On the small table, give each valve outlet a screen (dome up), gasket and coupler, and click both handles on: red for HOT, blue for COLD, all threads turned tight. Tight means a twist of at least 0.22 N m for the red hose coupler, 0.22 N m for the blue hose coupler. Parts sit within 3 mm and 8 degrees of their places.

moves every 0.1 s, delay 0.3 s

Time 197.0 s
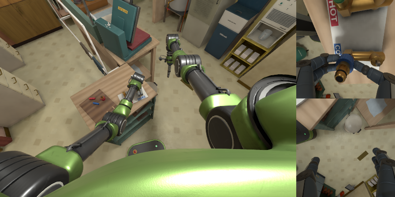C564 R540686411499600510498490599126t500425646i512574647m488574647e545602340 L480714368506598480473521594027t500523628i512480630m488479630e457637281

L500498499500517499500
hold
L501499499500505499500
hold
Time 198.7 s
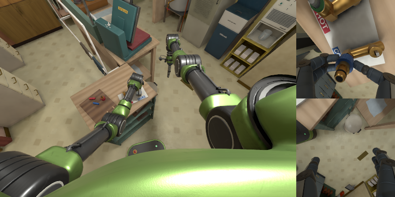C564 R541686411499600510498490599126t500425646i512574647m488574647e545601341 L480714368499598480503520598027t500523628i512479630m488479630e456638280

L500499499499505500500t500481491i500517490m500517491
L500499499500507500500
L500499499500508500500
hold
hold
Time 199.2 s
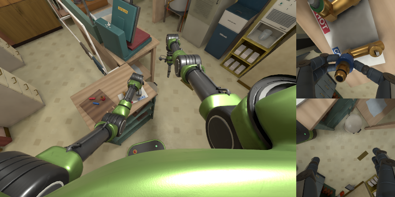C564 R541686411499600510498490599126t500425646i512574647m488574647e545601340 L480714368498598479506521598027t500523628i512479630m488479630e457637281

hold
hold
hold
L499499499500500499500t500491496i500510495m500509496
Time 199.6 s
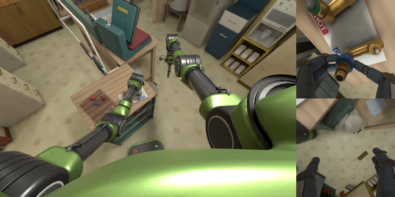C564 R540686411499600510498490599126t500425646i512574647m488574647e545601341 L481714368497598480511521597026t500522628i512478630m488480630e456637281

L499499499500498499500t500501500i500501500m500501500
L499499499499497500500t500502500i500499500m500499500
L499499499499496500500t500503500i500497500m500497500
L499499499499496500500t500503500i500497500m500497500
L499499498500495500500
L499498498500493500500m500498500
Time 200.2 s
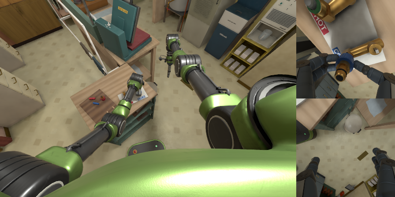C564 R540686411499600510498490599126t500425646i512574647m488574647e545601341 L481714368498598479508521597030t500525629i512477631m488478630e456637281

L499498498500488500500
L499498498500478500500i500499500m500498500
L499498498501466500500
L499498498501452500500
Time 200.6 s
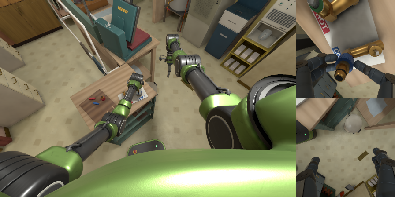C564 R540686411499600510498490599126t500425646i512574647m488574647e545601340 L480714368499598479502521598035t500527629i512474631m488475630e456637281

L499498498501441500500t500501501
L498498499500434500500
L498498499501432500500
L498498500501439501500
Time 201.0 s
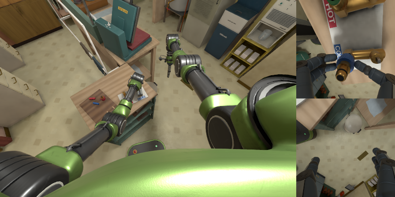C564 R540686411499600510498490599126t500425646i512574647m488574647e545601341 L481714367508598480465521591037t500527629i512474631m488474630e458637281

L498498500501450501500
L499498500500468501500
L499499499500483500500
L499499499500493500500
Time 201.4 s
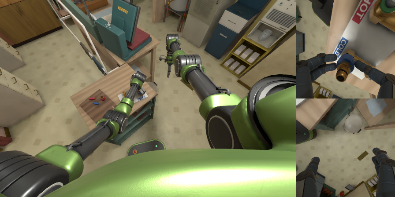C564 R540686411499600510498490599126t500425646i512574647m488574647e545601340 L481714367519598490415521548038t500528630i512474631m488474630e459634285

hold
hold
hold
L500499498500502500500t500496500i500504500m500504500
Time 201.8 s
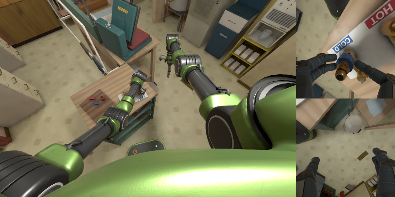C564 R540686411499600510498490599126t500425646i512574647m488574647e545601340 L480714368520598494406521528038t500528630i512474631m488474630e460633286

L500499498500503500500t500495500i500505500m500505500
L500499498500504500500t500495500i500505500
L500499498500504500500t500495500i500505500m500499500
L500499498500505500500t500496498i500502499m500503499
L500500499500506500500t500488493i500508496m500509496
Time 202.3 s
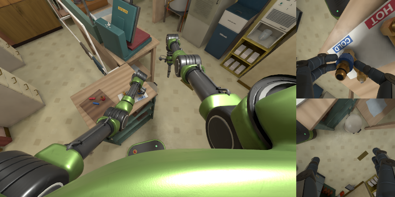C564 R540686411499600510498490599126t500425646i512574647m488574647e545601340 L481714368520598494407521530032t500525630i512477631m488476631e460633286

L500500499500511500500t500481488i500513493m500515493
L500499499500516500500t500479486i500516492m500517492
L500498499501520500500
L500498499501521499500
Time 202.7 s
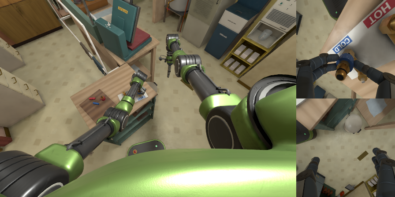C564 R541686411499600510498490599126t500425646i512574647m488574647e545601340 L481714368519598493409520535028t500523629i512478630m488477630e460633286

L500499498500496500500t500481489
Lm500517492
hold
hold
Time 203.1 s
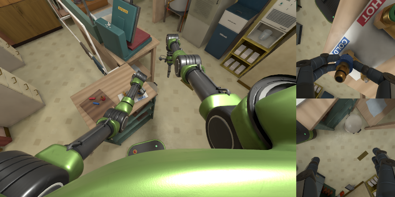C564 R541686411499600510498490599126t500425646i512574647m488574647e545601341 L480714367517598489417521551026t500521627i512480630m488477630e460634284

hold
L500498501501507500500
L501498501501514500500
L501498501501520500500
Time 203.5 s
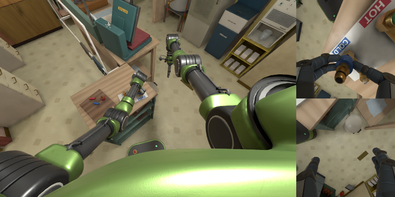C564 R541686411499600510498490599126t500425646i512574647m488574647e545601341 L480714367518598490412520542025t500521627i512481629m488477630e460634285

L501498501500522500500
L501498501500517500500
L501498501
hold
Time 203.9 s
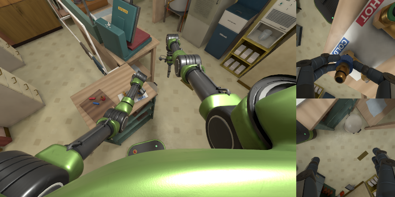C564 R541686411499600510498490599126t500425646i512574647m488574647e545601341 L480714367516598488418520554025t500521627i512481630m488477630e459635284

L501498501501503499500t500482490m500518491
hold
hold
L500499499500500500500
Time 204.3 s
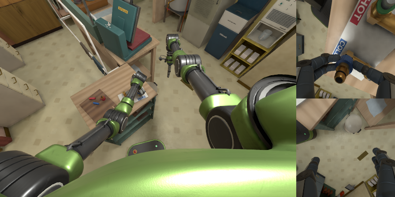C564 R541686411499600510498490599126t500425646i512574647m488574647e545601341 L480714367515598486424520562026t500521627i512481630m488477630e459635284

hold
hold
hold
Lt500485492i500511494m500516492
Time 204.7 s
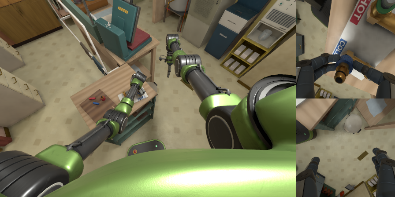C564 R541686411499600510498490599126t500425646i512574647m488574647e545601341 L480714367515598486424521561025t500521627i512481630m488477630e459635284

Lt500493497i500505498m500507497
Lt500501500i500499500m500500501
Lt500502500i500498500m500499500
Lt500503500i500497500m500497500
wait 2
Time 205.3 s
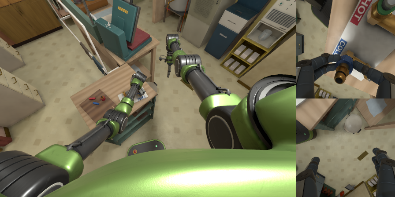C564 R541686411499600510498490599126t500425646i512574647m488574647e545601341 L480714367515598486424520561028t500523627i512480630m488476631e459635284

Li500499500m500500499
Lm500501500
hold
hold
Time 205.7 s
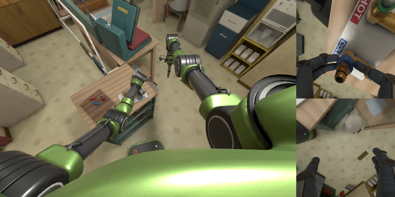C564 R540686411499600510498490599126t500425646i512574647m488574647e545601341 L480714367515598486424521562033t500525628i512478630m488474630e459635284

R499496496e500494502 L499498498
R499490496e500488502 L499492498e500491503
R499482496e500480502 L499483498e500482503
R500475496e500473502 L499476499e500475503
R500473496e500470502 L499474498e500472503
R500477495e500475502 L499479498i500498500e501477504
Lt500501501i500497500
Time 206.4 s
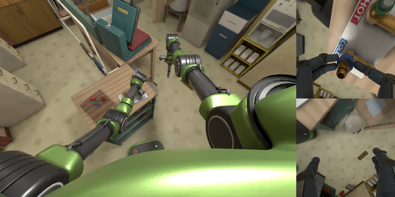C564 R540686411499600510498490599126t500425646i512574647m488574647e545601340 L480714367515598486424521562033t500525628i512477630m488474630e459635283

R499493496 Lm500499500
Lt500501502
Lt500501501
Lt500501501i500499501
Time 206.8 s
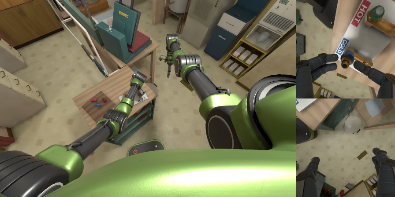C564 R541686411499600510498490599126t500425646i512574647m488574647e545601341 L480714367515598486424520562034t500526628i512475630m488474630e459635284

hold
hold
L499494498t500504500i500496500m500496500
L498489498
L492485498500499500500m500497500
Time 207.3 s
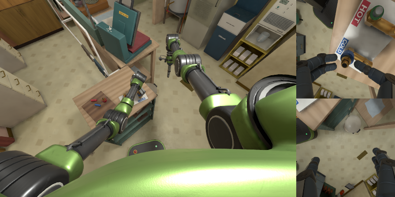C564 R540686411499600510498490599126t500425646i512574647m488574647e545601341 L480714367515598486424521562036t500527629i512474631m488474631e459635284

L482485497500497501500
L468487495500494502500
L455491493500490503500
L444495491501487505500
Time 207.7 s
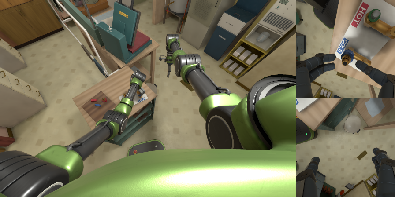C564 R540686411499600510498490599126t500425646i512574647m488574647e545601341 L478711367515598486424520561044t500531629i512470631m488470631e458636282

L436500490501483506500
L432503490502481506500
L430505490502480506500
L430505490502480506500
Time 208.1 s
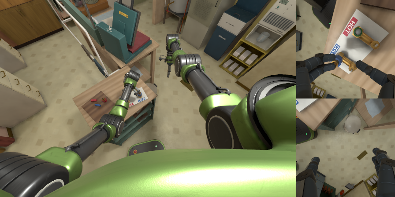C564 R540686411499600510498490599126t500425646i512574647m488574647e545601341 L462709365512599489416516551044t500531629i512470631m488470631e452640278

L430506489502479506500
L430506490502479506500
L430507489502479506500
L429508489503480506500
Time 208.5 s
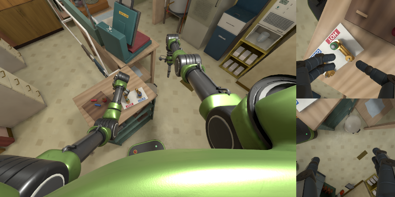C564 R540686411499600510498490599126t500425646i512574647m488574647e545601341 L440711363508599493406510531044t500531629i512470631m488470631e446642275

L431509489503481506500
L436510490503483505500
L444510492502485504500
L456511493502489503500
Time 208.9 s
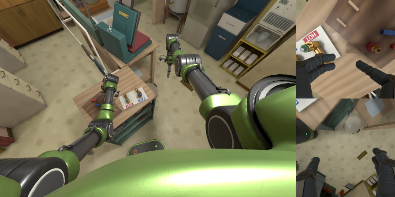C564 R541686411499600510498490599126t500425646i512574647m488574647e545601341 L418713360504600497401504509044t500531629i512470631m488470631e439642274

L468512495501493502500
L481511497
L491509498
L497507498
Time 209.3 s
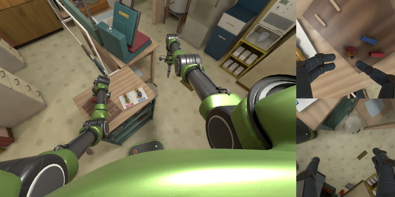C564 R541686411499600510498490599126t500425646i512574647m488574647e545601341 L403717358501600500400501496044t500531629i512470631m488470631e435641276

L499505498
hold
hold
hold
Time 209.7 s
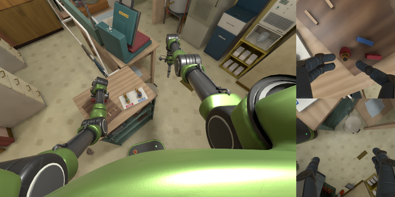C564 R541686411499600510498490599126t500425646i512574647m488574647e545601341 L400720358500600500400500495044t500531629i512470631m488470631e434640277

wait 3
L501499499
hold
hold
L501504499
L501509500
L501517500501500500500
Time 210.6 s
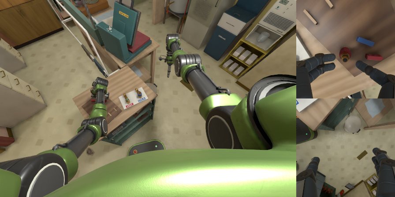C564 R541686411499600510498490599126t500425646i512574647m488574647e545601341 L400720358500600500400500495044t500531629i512470631m488470631e434640277

L501524500
L501526499
L500524499
L500518498
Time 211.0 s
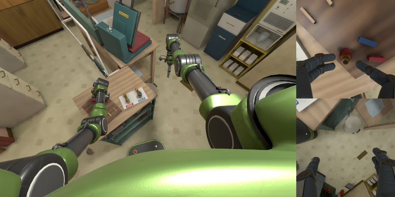C564 R541686411499600510498490599126t500425646i512574647m488574647e545601341 L401725359500600500400500495044t500531629i512470631m488470631e433639279

L500512499
L500507498
L500504499
hold
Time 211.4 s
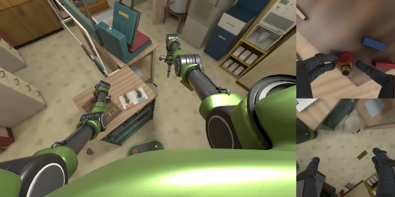C564 R541686411499600510498490599126t500425646i512574647m488574647e545601341 L401732358500600500400500495044t500531629i512470631m488470631e433637283

hold
hold
hold
Lt500496500i500504500m500504500
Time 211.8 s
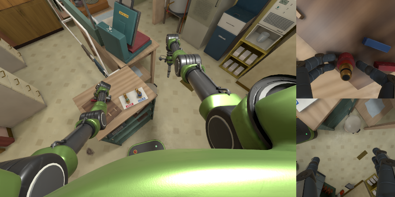C564 R541686411499600510498490599126t500425646i512574647m488574647e545601341 L401733359500600500400500495044t500531629i512470631m488470631e432636284

Lt500495500i500505500m500505500
Lt500495500i500505500m500505500
Lt500495500i500505500m500505500
Lt500495500i500505500m500505500
Lt500495500i500505500m500505500
Lt500501500i500501500m500505500
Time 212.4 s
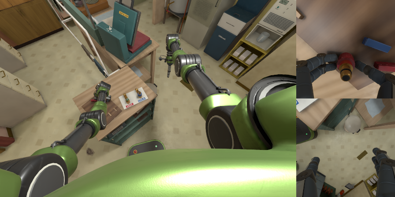C564 R541686411499600510498490599126t500425646i512574647m488574647e545601341 L401733359500600500400500495035t500526629i512475631m488475631e432636284

Lt500499500m500501500
L500499498t500495497i500504498m500502498
Lt500490495i500506497m500504497
Lt500492496m500504498
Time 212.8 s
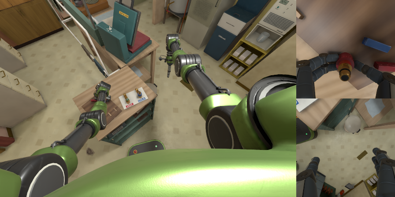C564 R541686411499600510498490599126t500425646i512574647m488574647e545601341 L401733359500600500400500495030t500525630i512477631m488479631e432636284

hold
Lt500494498
Lm500505498
hold
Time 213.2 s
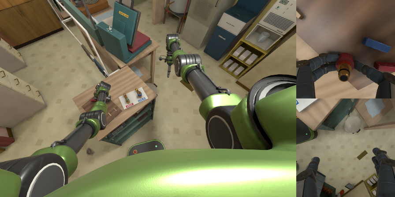C564 R541686411499600510498490599126t500425646i512574647m488574647e545601341 L401733359500600500400500495028t500522628i512477631m488479630e432636284

hold
L500493498t500493497i500507497
L502487498
L509480498500499500500
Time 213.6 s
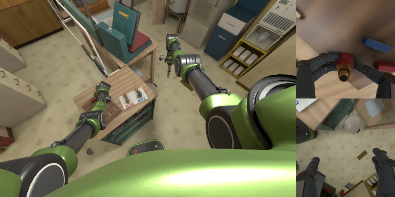C564 R541686411499600510498490599126t500425646i512574647m488574647e545601341 L401733359500600500400500495028t500522629i512477631m488479630e432636284

L520475497500497499500m500506498
L536472496500494499500
L550470495500492499500t500492496i500508496m500507497
L561471494500490498500t500491496i500509496
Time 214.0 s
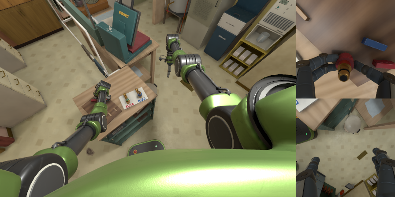C564 R541686411499600510498490599126t500425646i512574647m488574647e545601341 L403729358500600500400500494028t500522628i512477631m488479630e434638280

L567472494500489498500
L571474494500488498500
L572477494500487498500
L569480494500488498500
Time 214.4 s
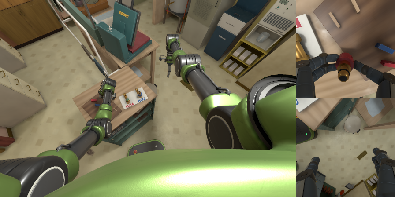C564 R541686411499600510498490599126t500425646i512574647m488574647e545601341 L420720357501600501401501484027t500522628i512477631m488479630e440642275

L565483494500489498500
L554489495500492498500
L542495496
L526501497499497499500
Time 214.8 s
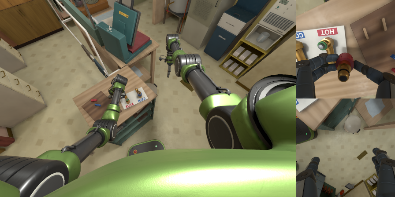C564 R540686411499600510498490599126t500425646i512574647m488574647e545601341 L442713356502600502404503471027t500522628i512477631m488479630e447642275

L514505498
L505506498500499499500
L501505498
hold
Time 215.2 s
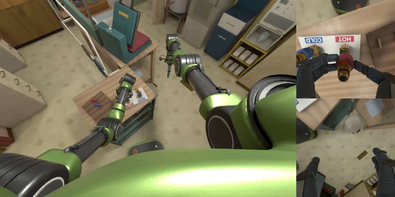C564 R540686411499600510498490599126t500425646i512574647m488574647e545601341 L453713355503600501406503466027t500522628i512477631m488479630e451641276

hold
hold
Lt500492497
hold
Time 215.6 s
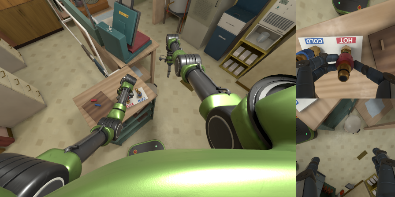C564 R540686411499600510498490599126t500425646i512574647m488574647e545601341 L453714355504600502406504466027t500522628i512477631m488479630e451641276

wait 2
L499500499
L499501499
L499503500501500499500
L499504500
L499505499
L499506499
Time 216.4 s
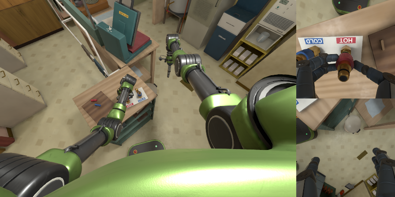C564 R540686411499600510498490599126t500425646i512574647m488574647e545601341 L453715355504600502406504466027t500522628i512477631m488479630e451641276

L499506499
L499506499
L500506498
L500506498
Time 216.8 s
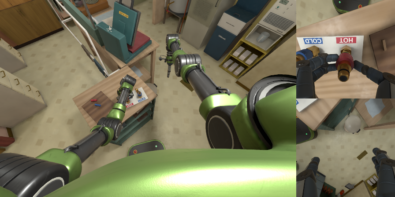C564 R540686411499600510498490599126t500425646i512574647m488574647e545601341 L453717355505600502406505466027t500522628i512477631m488479630e451641276

L500506498
L499506498
L499505499
L499505499
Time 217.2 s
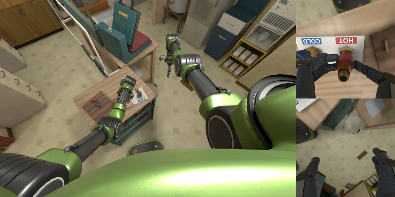C564 R540686411499600510498490599126t500425646i512574647m488574647e545601341 L453719355505600502406505466027t500522628i512477631m488479630e451640277

L499506499t500493498m500508496
L500506499
L499505499
L499504499
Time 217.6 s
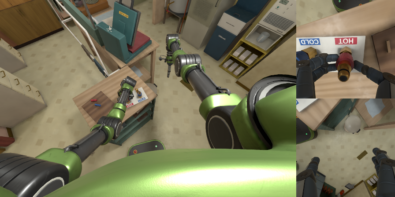C564 R540686411499600510498490599126t500425646i512574647m488574647e545601341 L453721355505600502406505466027t500522628i512477631m488479630e451640278

hold
hold
hold
L499503499500505500500t500491497i500509496
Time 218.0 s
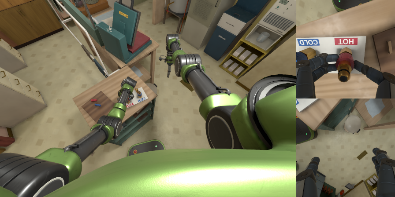C564 R540686412499600510498490599126t500425646i512574647m488574647e545601341 L453722356505600503406505466027t500522629i512477630m488479630e451640279

L499502499500511500500i500510496
L499502499500522500500
L499502499500533500500
L499501499500545500500
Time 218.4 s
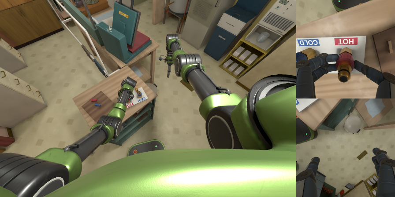C564 R540686412499600510498490599126t500425646i512574647m488574647e545601341 L453722356505600502405505470027t500522629i512477630m488479630e451640278

L499501499500553500500
L499500498500559500500
L498500498500561501500
L498500498501562501500
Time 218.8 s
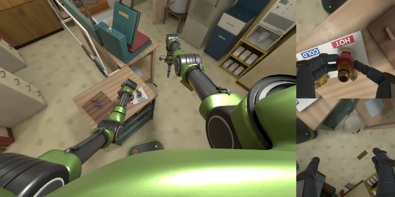C564 R540686412499600510498490599126t500425646i512574647m488574647e545601341 L453722355506600500401506511027t500522629i512477630m488479630e450643271

L498500498501562501500
L498500498501562500500
L498500498501561500500
L498500499501555500500
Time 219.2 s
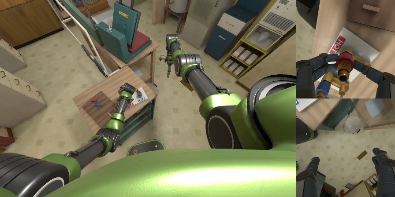C564 R540686411499600510498490599126t500425646i512574647m488574647e545601341 L454722355504600496429506570027t500522629i512477630m488479630e448648261

L498500499502546500500
L497500499502531500500
hold
hold
